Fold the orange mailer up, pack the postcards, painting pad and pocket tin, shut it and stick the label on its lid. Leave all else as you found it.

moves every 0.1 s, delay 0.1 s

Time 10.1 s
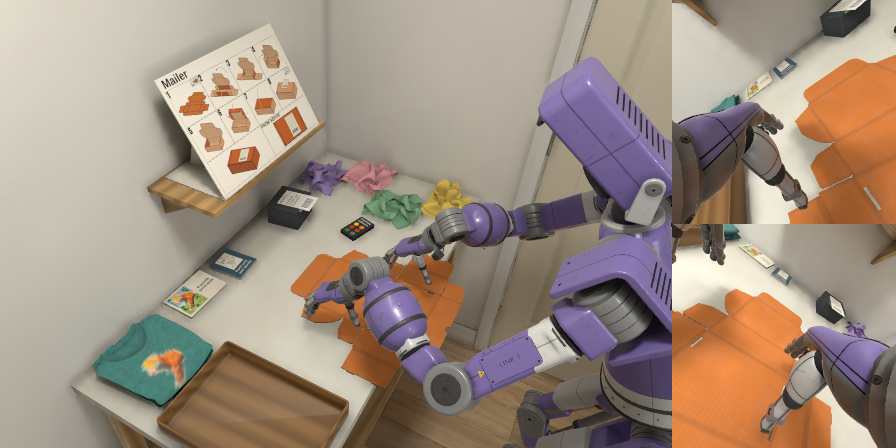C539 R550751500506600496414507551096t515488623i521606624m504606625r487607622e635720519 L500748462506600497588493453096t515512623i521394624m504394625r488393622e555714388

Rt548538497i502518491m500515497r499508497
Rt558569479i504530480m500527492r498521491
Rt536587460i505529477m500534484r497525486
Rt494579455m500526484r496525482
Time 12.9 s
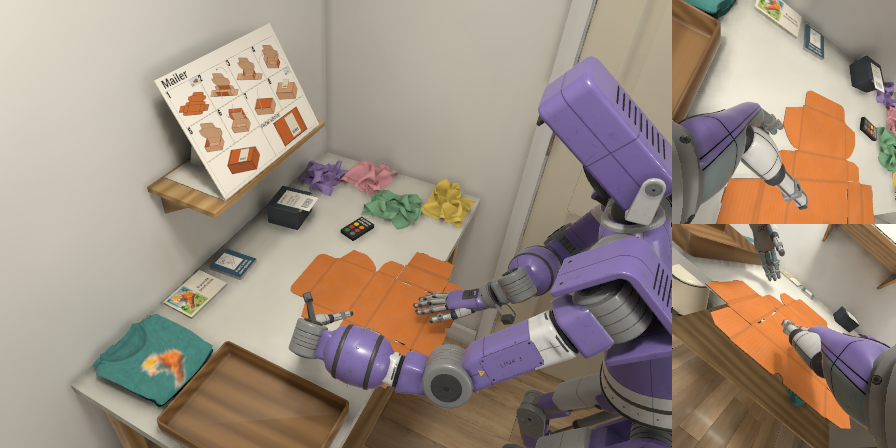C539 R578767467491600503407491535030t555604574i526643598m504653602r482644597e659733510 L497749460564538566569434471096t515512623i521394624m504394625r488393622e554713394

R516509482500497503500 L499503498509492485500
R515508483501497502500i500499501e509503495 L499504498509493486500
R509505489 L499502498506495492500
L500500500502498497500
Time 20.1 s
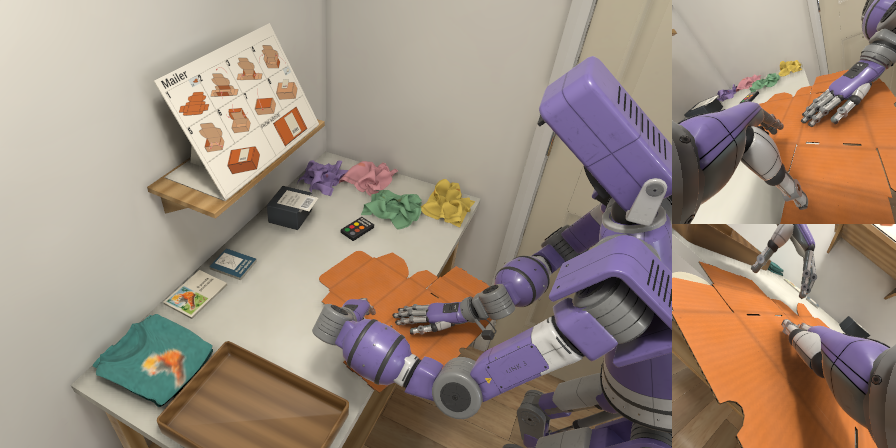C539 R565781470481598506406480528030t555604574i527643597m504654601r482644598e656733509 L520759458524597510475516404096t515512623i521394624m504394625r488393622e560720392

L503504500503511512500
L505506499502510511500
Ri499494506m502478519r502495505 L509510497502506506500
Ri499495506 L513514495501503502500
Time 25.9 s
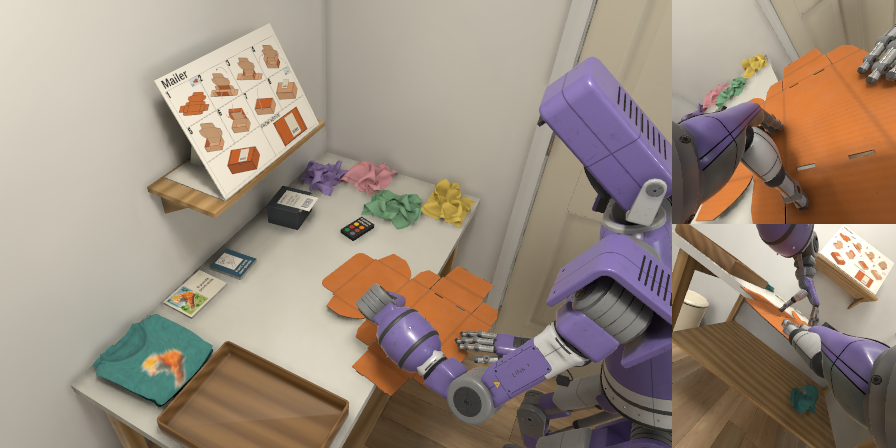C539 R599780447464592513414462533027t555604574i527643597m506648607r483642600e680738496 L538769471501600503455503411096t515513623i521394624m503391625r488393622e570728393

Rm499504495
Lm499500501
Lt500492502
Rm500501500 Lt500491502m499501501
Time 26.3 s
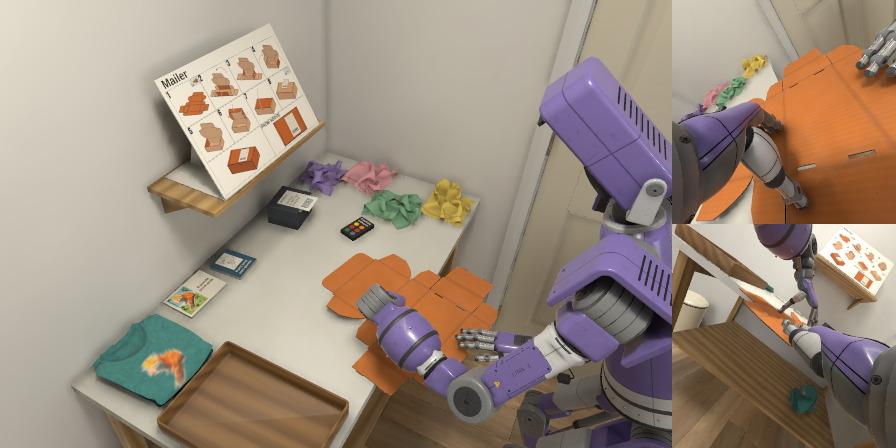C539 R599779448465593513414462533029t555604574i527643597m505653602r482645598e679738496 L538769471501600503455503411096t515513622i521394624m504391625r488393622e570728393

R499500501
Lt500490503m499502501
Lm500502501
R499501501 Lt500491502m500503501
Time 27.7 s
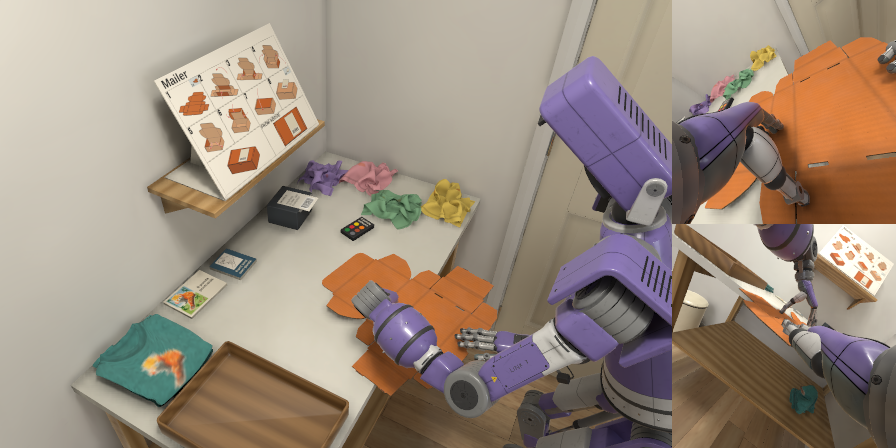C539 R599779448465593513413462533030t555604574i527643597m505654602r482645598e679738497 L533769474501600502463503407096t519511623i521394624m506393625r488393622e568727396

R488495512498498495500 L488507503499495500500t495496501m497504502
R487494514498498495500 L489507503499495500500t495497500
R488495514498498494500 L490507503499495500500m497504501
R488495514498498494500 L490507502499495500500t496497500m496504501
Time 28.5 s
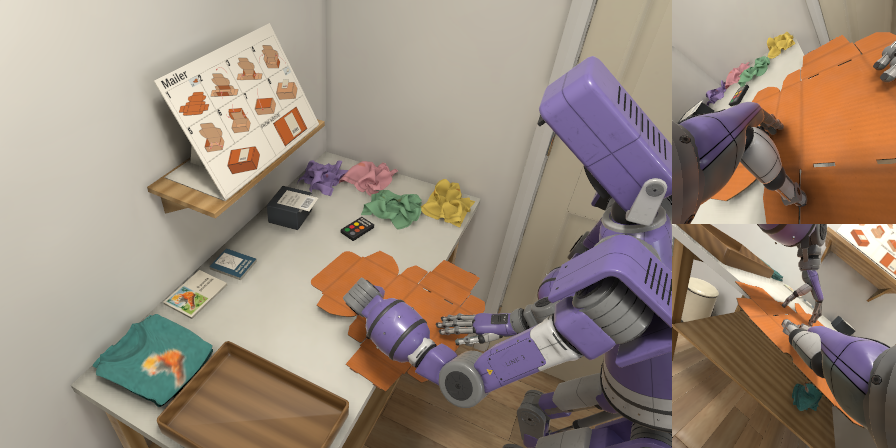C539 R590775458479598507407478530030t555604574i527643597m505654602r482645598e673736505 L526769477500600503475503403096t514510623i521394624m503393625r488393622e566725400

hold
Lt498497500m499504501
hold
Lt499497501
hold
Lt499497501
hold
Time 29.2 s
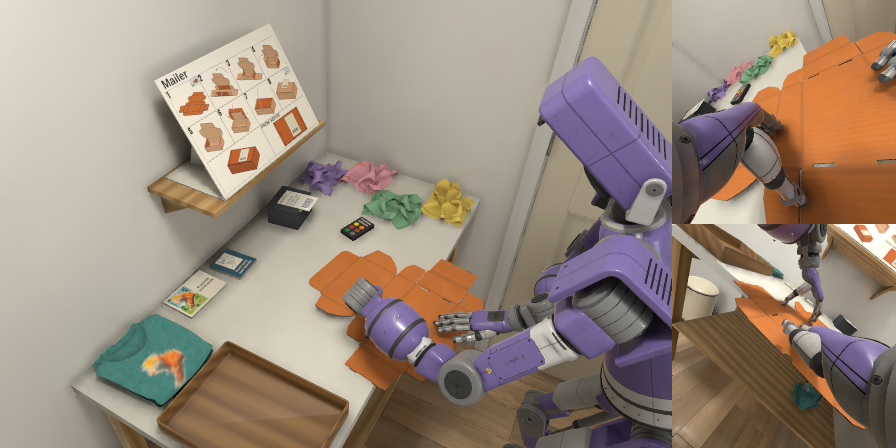C539 R589775459480598506407479530030t555604574i527643597m505654602r482645598e671735506 L525769478500600503476503403096t514511623i521394624m503394625r488393622e566724401

Lt500497500m499504501
hold
hold
hold
Lm499505501
hold
hold
Lt500497501
hold
hold
Lt501497501
Lm500505502
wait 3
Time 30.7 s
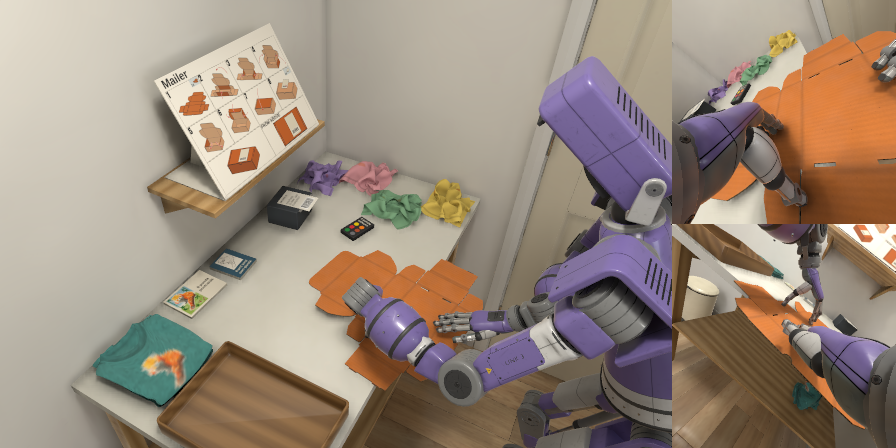C539 R589775459480598506407479530030t555604574i527643597m505654602r482645598e671735506 L525769478500600503476503403096t515511623i521394624m504394626r488393622e566724401

hold
Lm499504501
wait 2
L495507498498496499500
L490507498498492499500
L485507499499489500500
L483507499499488500500m497505501
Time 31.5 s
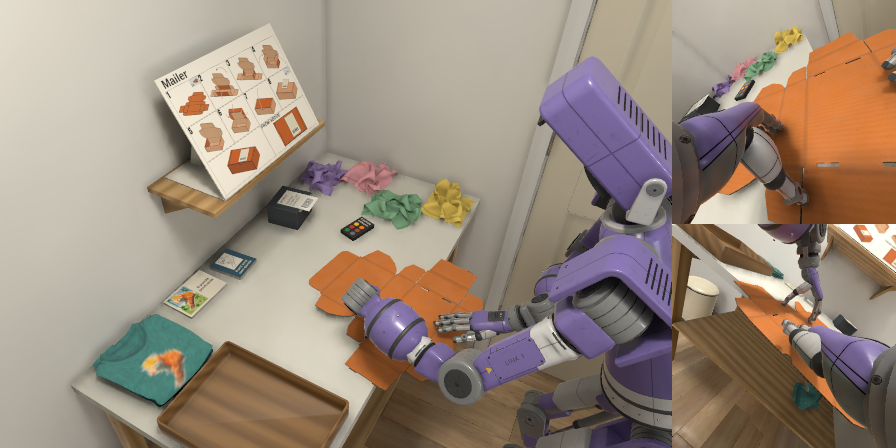C539 R590775459480598506407479530030t555604574i527643597m505654602r482645598e671735506 L523768478501600503482503402096t518510623i521394624m506394625r488393622e566724401

L482508499498488500500
L482508499498488500500t495497500
L483508499499487500500m497503501
L484508499499487500500t495498500
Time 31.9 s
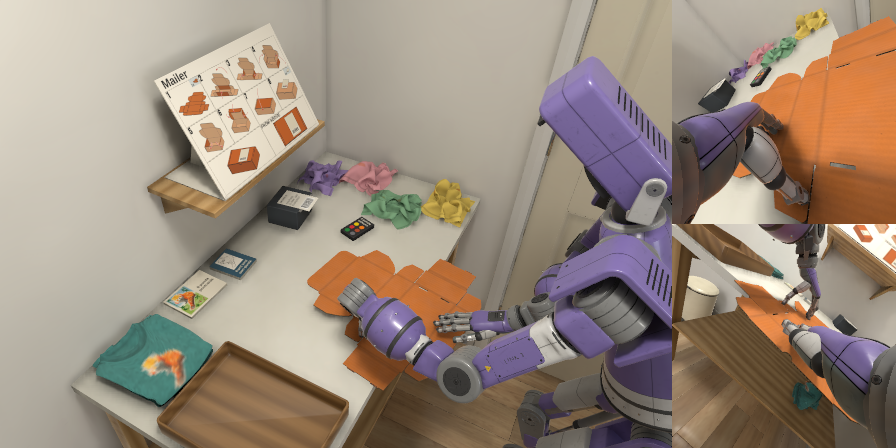C539 R590775459480598506407479530030t555604574i527643597m505654602r482645598e671735506 L516768479500600503499503400096t518510623i521394624m505395625r488393622e565724403

L488508499499491500500
L493507498499496500500
Lt496497501
hold
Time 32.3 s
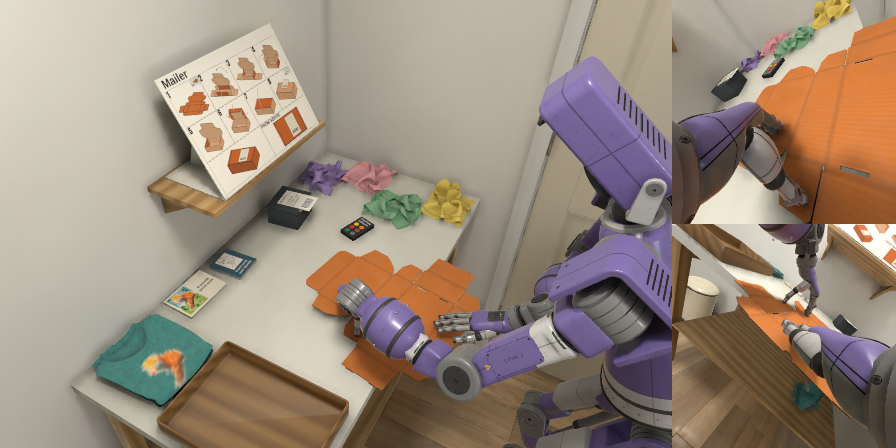C539 R590775459480598506407479530030t555604574i527643597m505654602r482645598e671735506 L513768479500600503509503400096t516510623i521394624m504395625r488393622e565723403

Lm498502501
Lt496497500
Lm498501500
hold
hold
hold
hold
Lm499501501
hold
hold
Lm499501501
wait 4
Lt496497500
Lm500500501
hold
hold
hold
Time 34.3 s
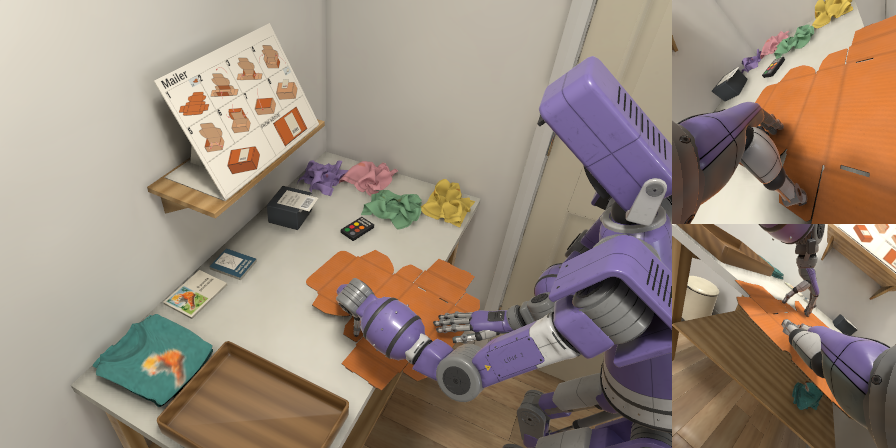C539 R589775459480598506407479530030t555604574i527643597m505654602r482645598e671735506 L513768479500600503509503400096t515509622i521394624m504394625r488393622e565723403

hold
hold
hold
hold
Lm499500500
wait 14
Lt497498501
hold
hold
Lt497498500
hold
Lm499499501
hold
hold
Re490496509
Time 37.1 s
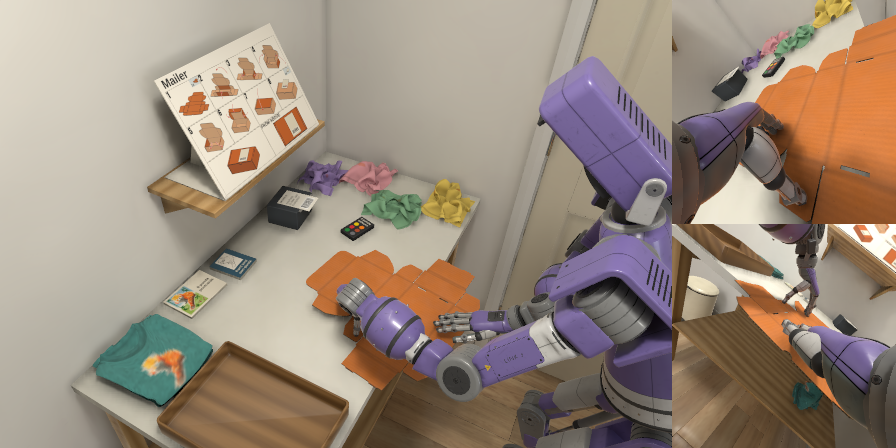C539 R589775459480598506407479530030t555604574i527643597m505654602r482645598e671735506 L513768479500600503509503400096t515509623i521394624m504394626r488393622e565723403

Re481493515 L499508498
Re478492517 Lm499499500
R500501500e478492515
R506501498500502500500e487496508 L500500498t498498500
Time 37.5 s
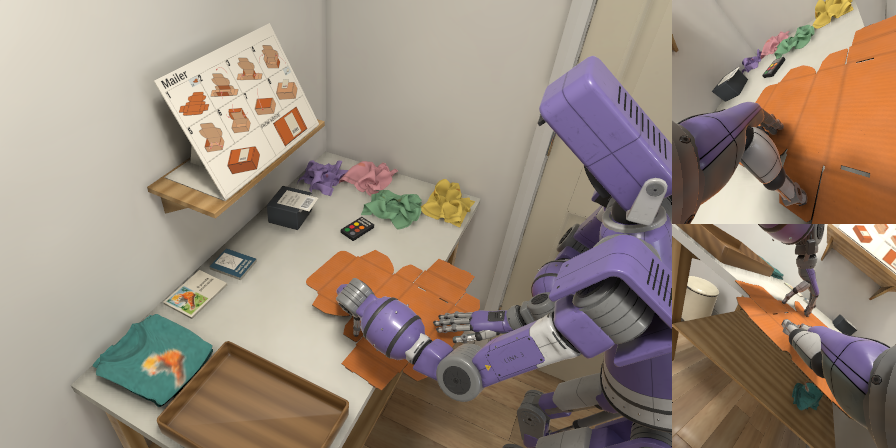C539 R589775459480598506407479530030t555604574i527643597m505654602r482645598e665733511 L513768479500600503509503400096t515509623i521394624m504394626r488393622e565723403

R514501495500505500500e501502497 L501488498499501500500m498499500
R526501493500506499500e514505492 L504483489501506500500t500501501
R538501494499505498500e523503494 L508486474503512500500t501504501m501500500
R544502496499504498500e527501498 L510495463503516499500m501501500
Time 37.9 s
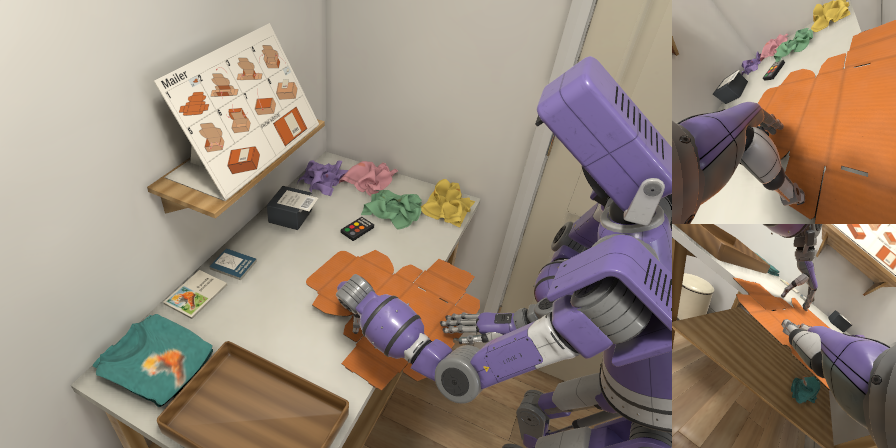C539 R595775457480598507409479535030t555604574i527643597m505654602r482645598e665733511 L513764478499600503506503400096t513508623i521394624m502393626r488393622e565723401

R545502497500504498500e526499499 L509497461504518499500t501502500
R534504499500504498500e516497501 L507501470503514499500
R520509501e513497501 L504507482502508499500
R509513504e511498501 L502511493
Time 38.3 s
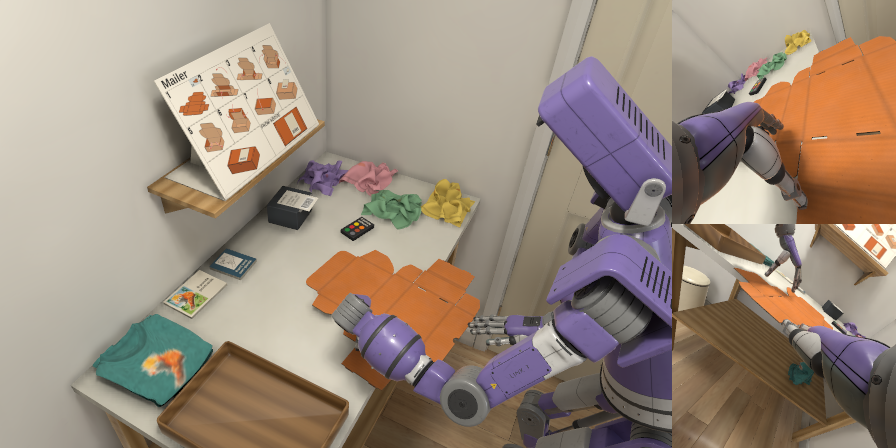C539 R613776456483598507411482541030t555604574i527643597m505654602r482645598e674733511 L517763463501600508484508402096t514512623i521394624m503394626r488393622e565724390

R504514506 L501513498
R499511507 L500510500
R494507509 L500507500
R493503512500499500500
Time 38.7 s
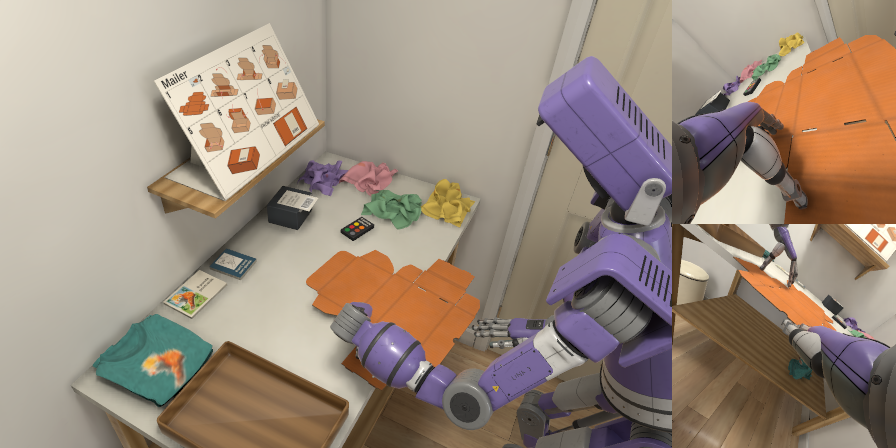C539 R615781458484598507411482541030t555604574i527643597m505654602r482645598e678732512 L518767462502600509481509402096t515512623i521394624m503394626r488393622e566724389

R494502515500497500500 L500502500
R496501517500496500500m500501498
R496500518500496500500 Lt501499500
R496500518499496500500m499501499
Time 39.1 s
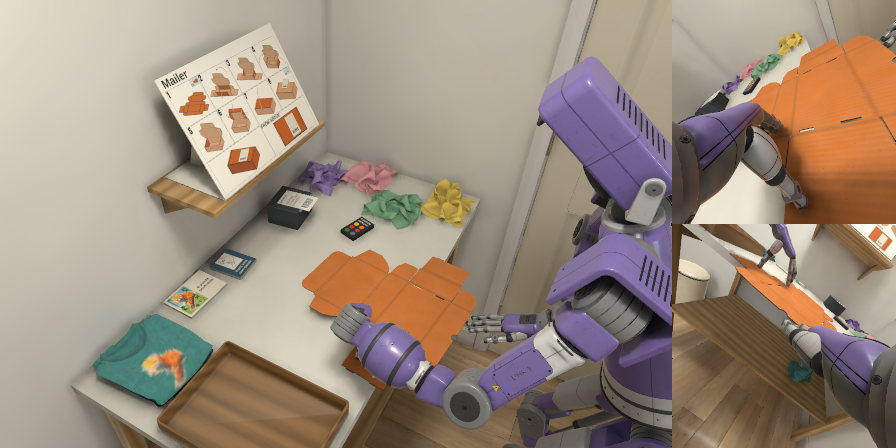C539 R612782464484598507409482538030t555604574i527643597m505653602r482645598e678729517 L517768462502600508481508402096t515513623i521394624m503394626r488393622e566724389

R494500518500496500500
R495500518500496500500
R495499517500495500500m500501499e499485518
R496500513m500501498
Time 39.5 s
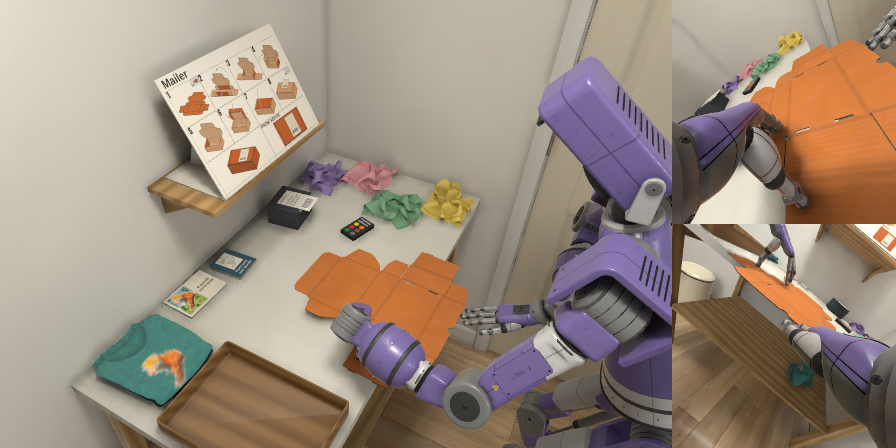C539 R610782471483598506407482533030t555604574i527643597m504654602r482645598e679723524 L517768462502600508481508402096t516513623i521394624m503394626r488393622e566724389

R498500506
Rm501501498 Lt500499500
Rm501500500 Lt500498501
Lt500498501
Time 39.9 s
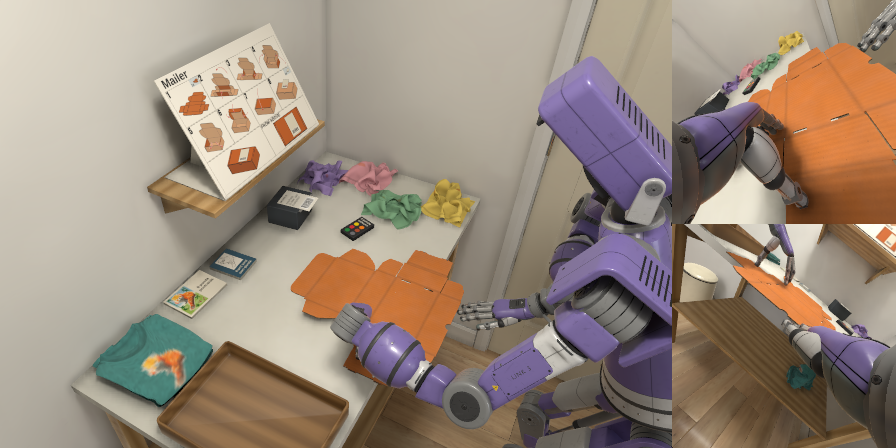C539 R610782475483598505406483530030t555604574i527643597m504654601r482645598e679720528 L517768462502600508482508402096t515512623i521394624m503394626r488393622e566724389

Rm500499501 Lt500497501
hold
R500500499 Lt500496501
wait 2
Lt500496500
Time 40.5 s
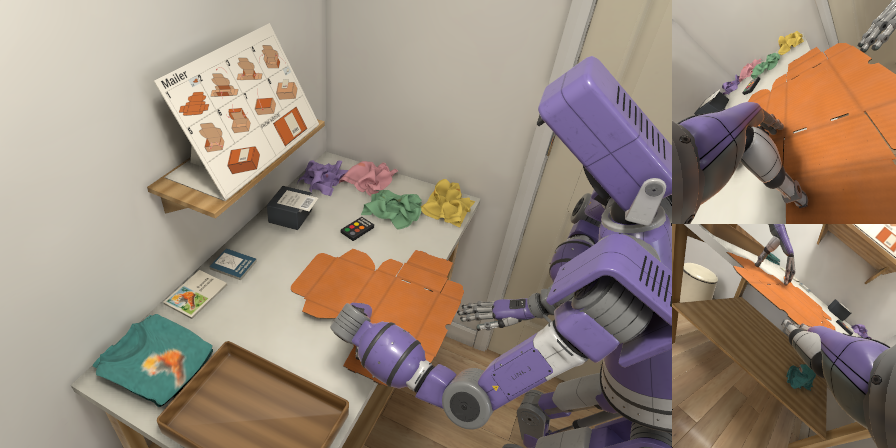C539 R610782474483598505406482530030t555604574i527643597m505653602r482645598e679720528 L517768462502600508482508402096t515511623i521394624m503394626r488393622e566724389

hold
hold
hold
hold
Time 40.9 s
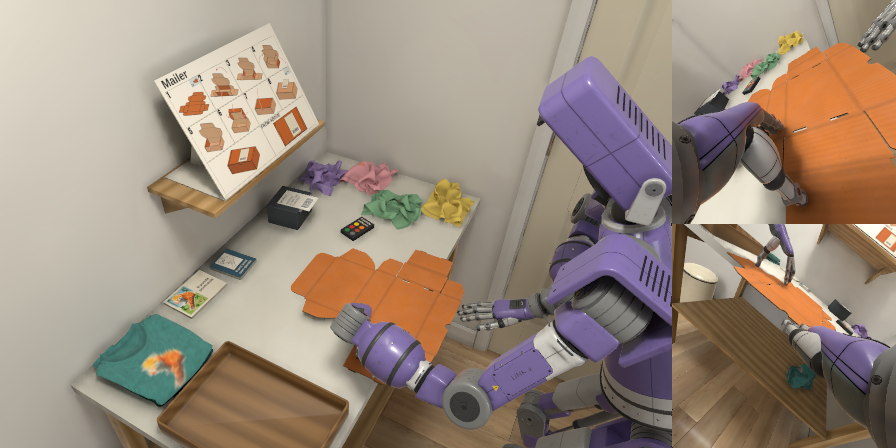C539 R610782474483598505406482530030t555604574i527643597m505653602r482645598e679720528 L517768462502600508482508402096t515510622i521394624m503394626r488393622e566724389

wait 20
R501490497500499500500 L498489499
R502481494500498500500 L495478498501499498500
R500484494 L492479498500495494500t500502501
R496493495 L493489499499491489500t500504500
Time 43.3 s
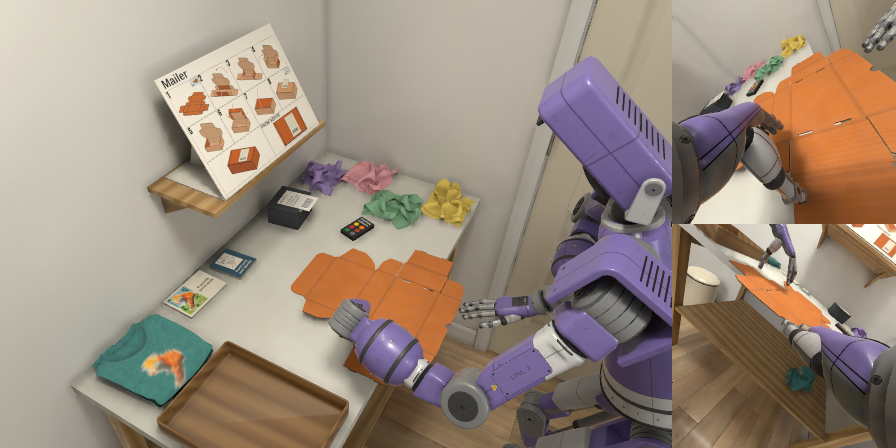C539 R610777473483598505406482529030t555604574i527643597m505653602r482645598e679720528 L516762461503600508483509402096t515508623i521394624m503394626r488393622e564723389

R493498496 L493495500499488486500
R493500497 L492497501499488486500
R494500497 L493498500499488486500
R494500497500500499500 L493497500498487486500
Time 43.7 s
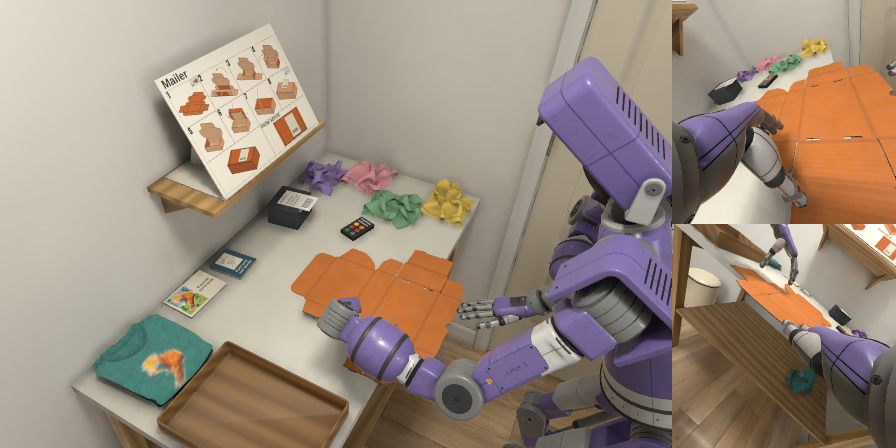C539 R608776471483598505406482529030t555604574i527643597m505653602r482645598e677721527 L514760461521597508501509400096t515512623i521394624m503394626r488393622e561721392

R493500497 L493497499498487486500
R492500497 L492497500499488486500
R493500497e491502499 L493498499499488486500
R494499497 L493498500498488486500
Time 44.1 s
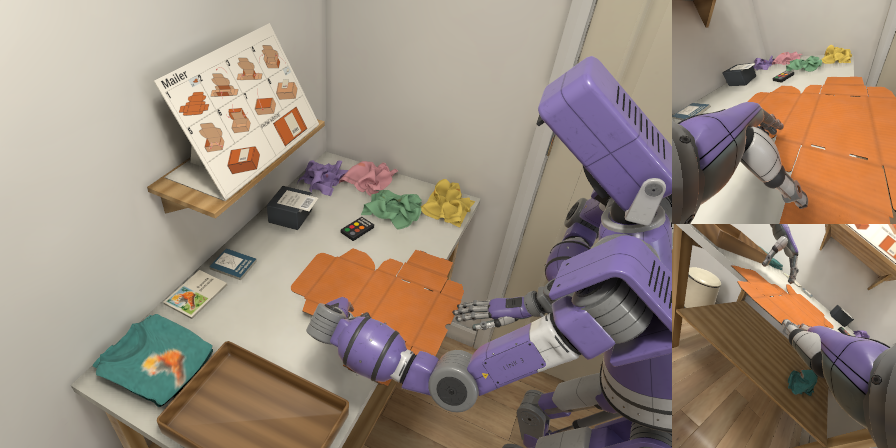C539 R605776470484599505406483529030t555604574i527643597m505653602r482645598e674723526 L511759461540591512520504402096t515512623i521394624m503394626r488393622e559718395

R493499497 L493499499498487486500
R493500496 L493498499499487486500
R493500496 L493498499499487486500
R493500497499500499500 L493498499498488486500
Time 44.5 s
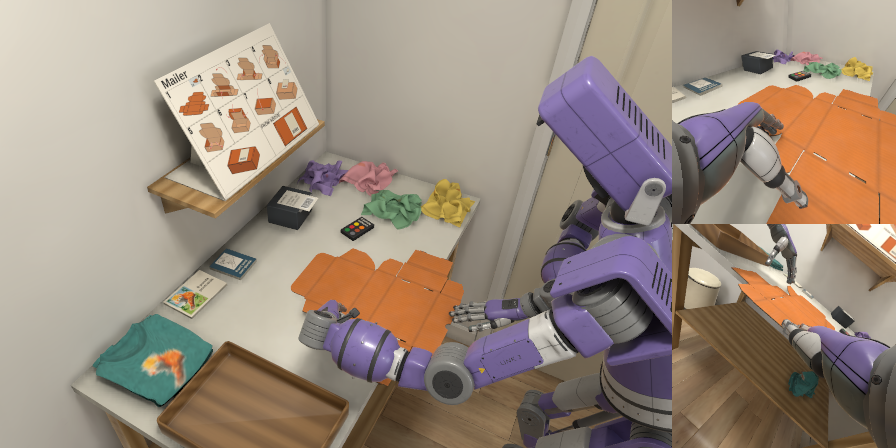C539 R602776468484599505406483529030t555604574i527643597m505653602r482645598e671724525 L509757461555581519538496408096t515512623i521394624m503394626r488393622e556715397

R493500497 L494499499498488487500
R494500497 L494499499498488487500
R493499497 L494498499499487486500
R493499497 L494498499499487486500
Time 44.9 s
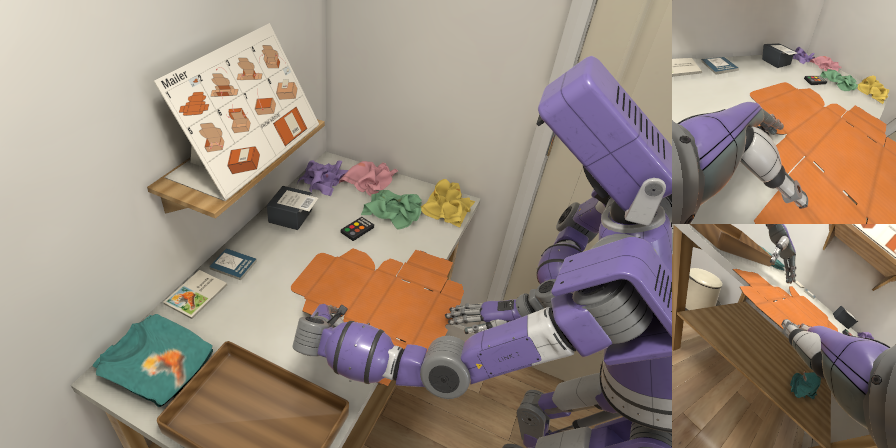C539 R599776467485599504406485529030t555604574i527643597m505653602r482645598e669725523 L507756461566570528552484416096t515512623i521394624m503394626r488393622e554713399

R493500497 L494499499499488486500
R493500497 L494499499498488486500
R493500497 L494499499498488486500
R494499497 L494498499498487486500
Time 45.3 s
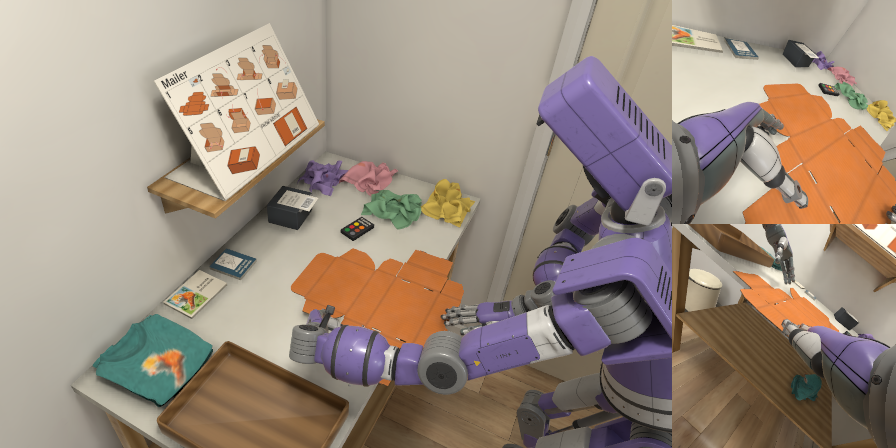C539 R596776466485599504406484529030t555604574i527643597m505653602r482645598e666726522 L505755461573555540562471427096t515512623i521394624m503394626r488393622e553711400

R494499497500500499500 L494498499499488486500
R493500496 L495499498499488486500
R493500496 L495499498499488486500
R493500497 L495499498498487486500
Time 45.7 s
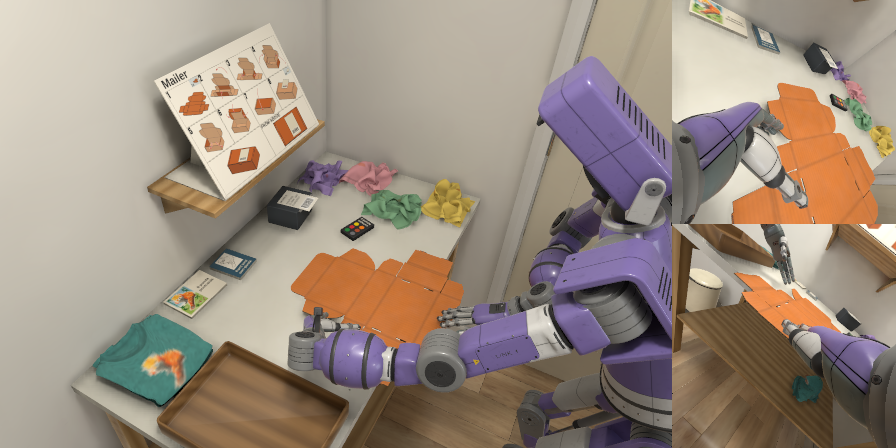C539 R593776464486599504405485529030t555604574i527643597m505653602r482645598e664727520 L503754461575541552566456439096t515512623i521394624m503394626r488393622e552709401

R493499497e491500499 L495498499498487486500
R493500497 L495499499498488486500
R493500497 L495499499499488486500
R493500497 L495498499499487486500
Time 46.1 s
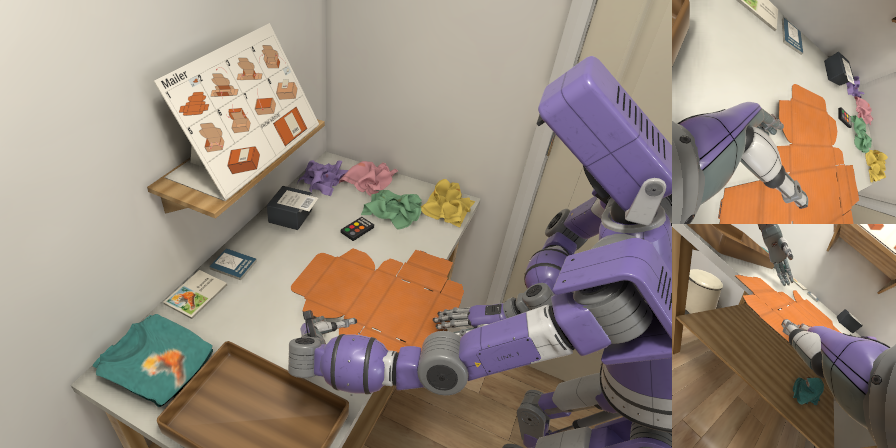C539 R590775463486599504405485529030t555604574i527643597m505653602r482645598e660728519 L500753461572527564565441452096t515512623i521394624m503394626r488393622e552710399

R493499497 L496498498499487486500
R494500497 L496499498499488486500
R495502497500500499500 L497499499499490488500
R496505498 L498500501499492491500
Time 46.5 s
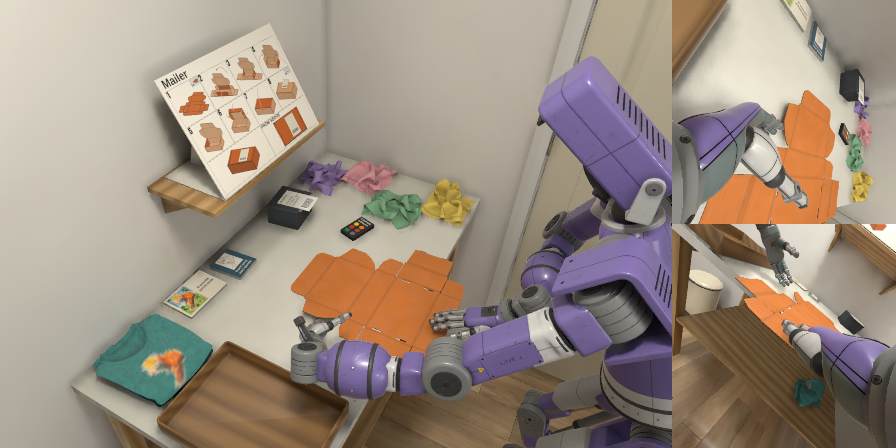C539 R588775462486599504405485529030t555604574i527643597m505653602r482645598e658729518 L498751460563514576559428465096t515512623i521394624m503394626r488393622e554712398

R497509499 L500502502499495495500
R499512500 L501502502
R500513500 L501503503
R501513500m500499501 L502503505
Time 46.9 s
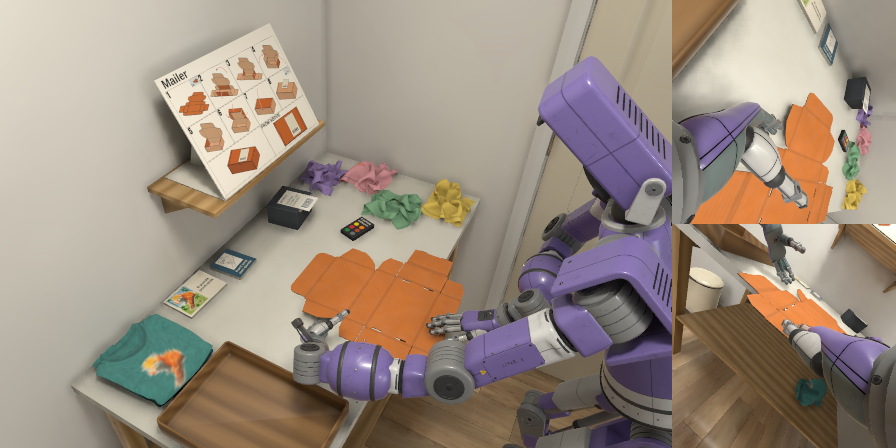C539 R587779461487599504405486529030t555604574i527643597m504654601r482645598e657729516 L498752461559511580557423469096t515512623i521394624m503394626r488393622e555714397

R500509500 L507502513
R500504500 L512500521
Rm500498503 L515500526
L516500528
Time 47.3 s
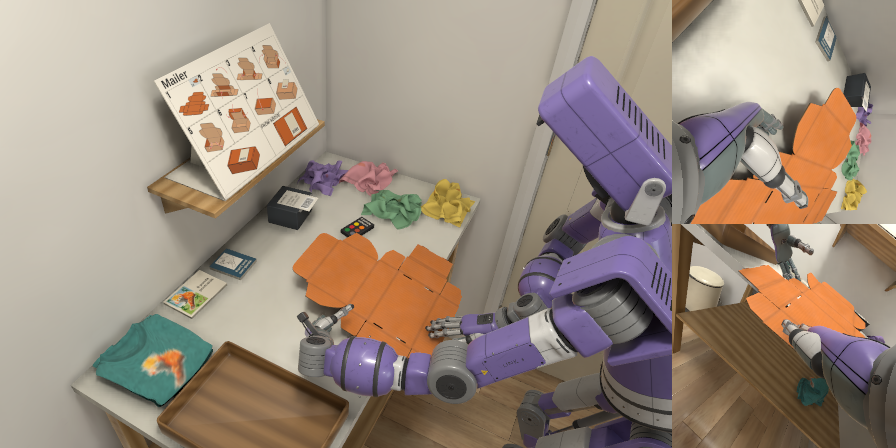C539 R587782462486599505405486529030t555604574i527643597m504654600r482645598e658730516 L501752468559512580557424469096t515512623i521394624m503394626r488393622e558717399

L515501528
R500500500 L514500525
R500496500 L509500516
R498492501m500498503
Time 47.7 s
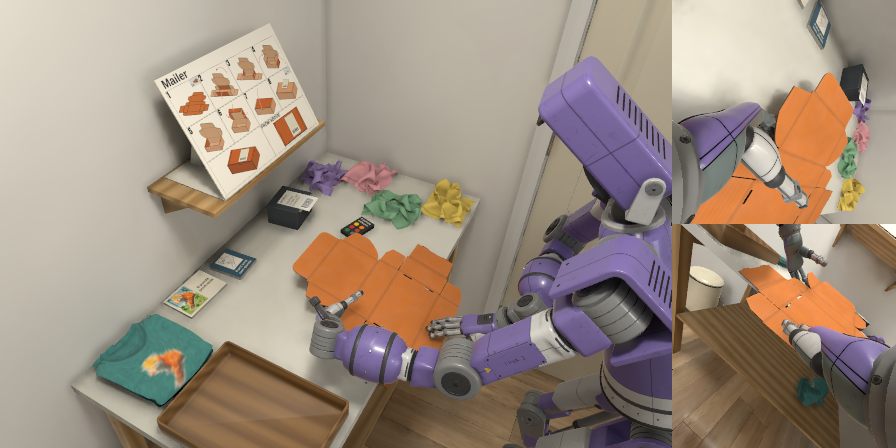C539 R587782461486599505405486529030t555604574i527643597m504654601r482645598e658730516 L507753478559512580557424469096t515512623i521394624m503394626r488393622e562721403

R492488504m500499502e492495506
R484485509m500500499e487493508 L500500500
R473485515499500499500e482491509
R465487519499500498500m500500499e479490509
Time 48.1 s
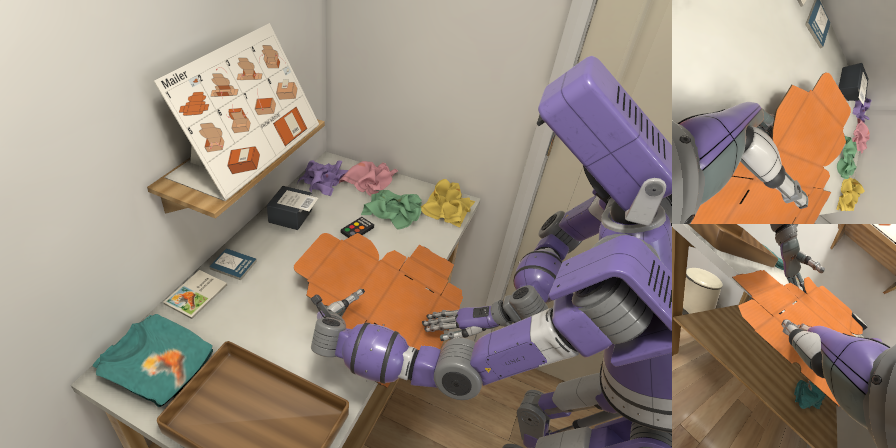C539 R582777464487599504405486529029t555604574i527643597m504651605r482645598e656728517 L508753479559512580557424469096t515512623i521394624m503394626r488393622e563721404

R462490520499500498500m500499500e477489508
R466495519499500498500m500503496e480490506
R479508512e490495501
R490520506m500505493
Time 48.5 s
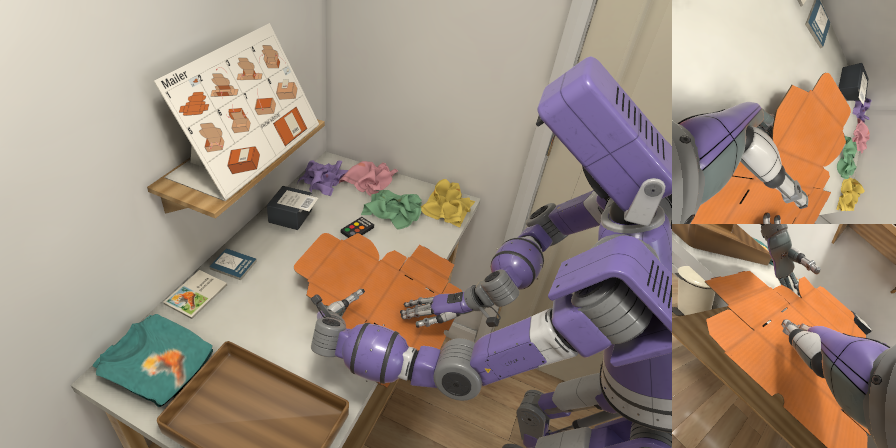C539 R568774472490599503405490529028t555604574i527643597m504649607r482645598e647724521 L508753479559511580557424469096t515512623i521394624m503394626r488393622e563721404

R497528502m500504495
R499531501500500499500m500498502
R501524501m500497503
Ri500498502m501496504 Li500505502
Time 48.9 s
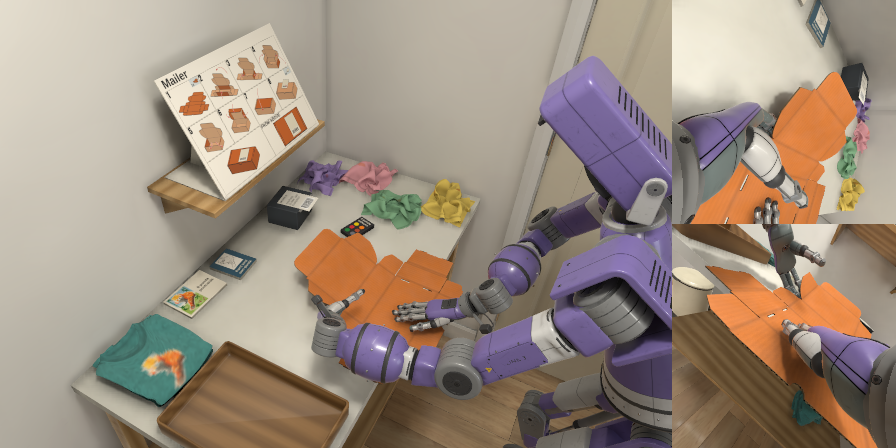C539 R565781473484599505406484529033t555604574i526646594m503658596r482648594e647725519 L508753479559512580557424469096t515512623i521391623m503394626r488393622e563721404

Rm501495505r501496504
Ri501496505m501494505r500496505 Li500506502
Ri501496505m501494506 L500499501500501500500i500506502
Rm501492507 L500496503501505503500i500506502
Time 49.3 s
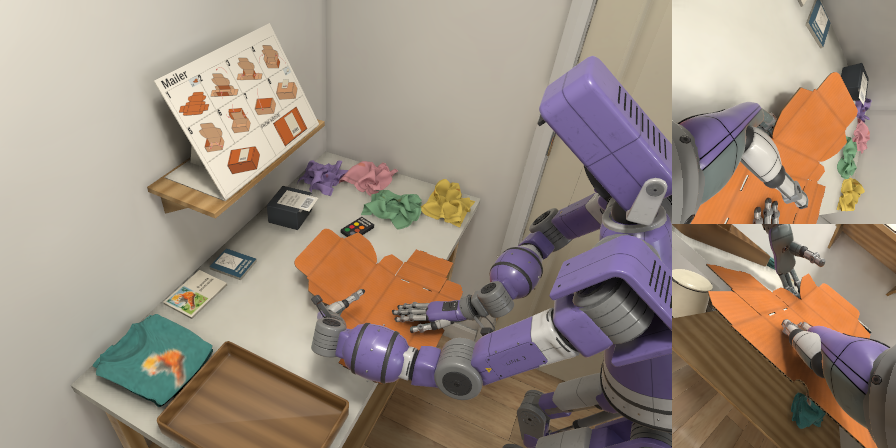C539 R565782473482598505406482529035t555604574i527647592m504659594r482649592e648726518 L508753479559512580557424469096t515512623i521392623m503394626r488393622e563721404

Ri501495507m501493507r501494508 L501493504502509506500i500507502
Ri501494507m502492509r501493508 L502493502503512510500i500508503
Ri501492509m502491510r501492510 L503494498504513513500i501508503
Ri501491511m502491511r501491511 L504495496505514514500
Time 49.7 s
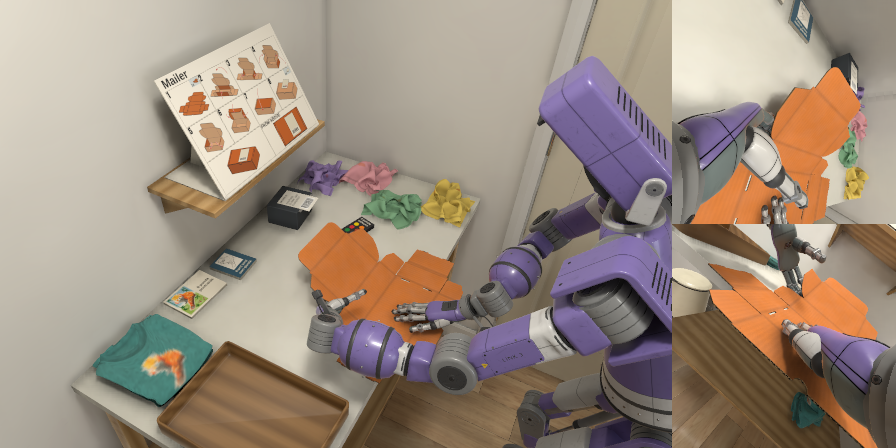C539 R565782473483598505406482529035t555604574i527648591m504658593r482649592e648726518 L509751479567517572560431460096t515512623i520392623m503394626r488393622e560718405

Ri501491511m502490512 L504496497505514514500i502508503
Ri501492510m502490513r501490511 L504496497505514514500
Ri501491510 L505497496504514514500
Rm502490513r501490511 L505498495504514514500i503505502
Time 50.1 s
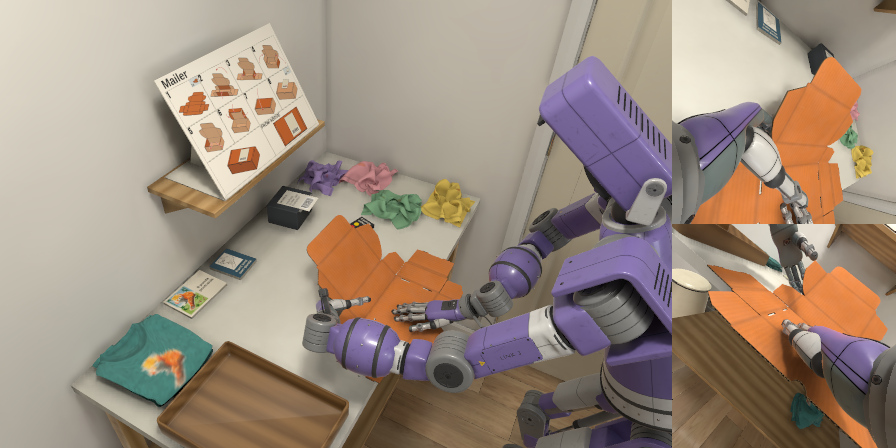C539 R565781473482598505406482529033t555604574i527646594m504657596r482648594e648726518 L510750476575527560564446445096t515512623i520396625m503394626r488393622e558716405

Ri501491510m501489513r501489512 L506499495505514514500
Ri501490510r501488512 L507500494505515514500i502504501
Ri501490510 L507501494504515514500i502503501
Ri501489510m502489512r501488512 L507502493504514514500i501501501
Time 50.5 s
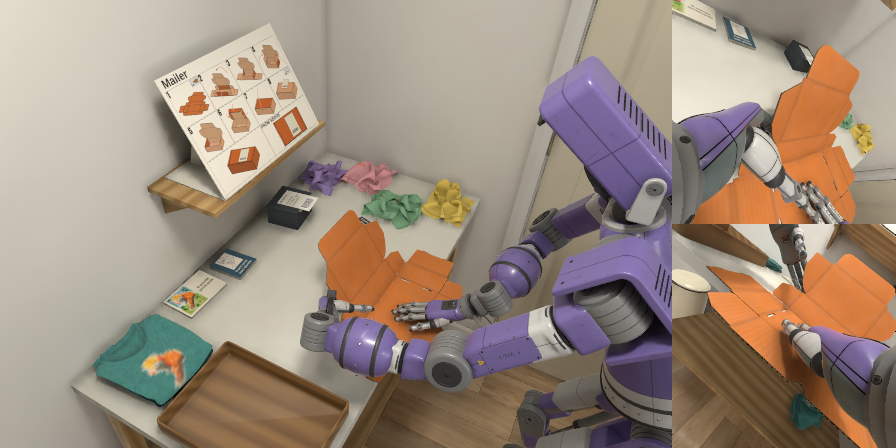C539 R564781473482598506406481529032t555604574i527645595m504656598r482646596e648726518 L512750473579540547561463430096t515512623i522398626m503394626r488393622e557715404

Ri501490510m502489513 L507502492504514514500
Ri500490510m502488513 L507502492504514514500i500501500
Rm501487514 L505503493504514514500i500503501
Ri500489511m501485515 L505505494504514514500i499504501
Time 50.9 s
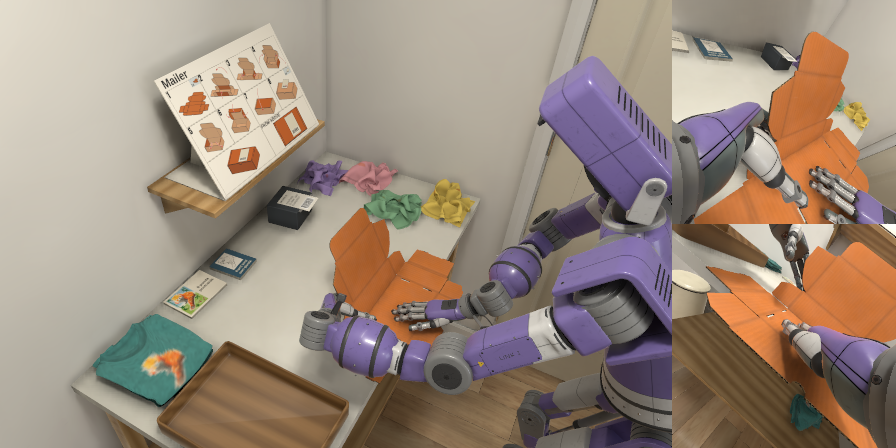C539 R564781473481598506406481529031t555604574i527644596m504656599r482645597e648726518 L515750469577553535552479417096t515512623i522393624m503394626r488393622e557715403

Rm501485516 L504505494504514514500
Rm501484516 L504505494503514513500
Rr501489511 L503506495503514514500i500505502
Rm502486514 L503507495503514514500i500506502
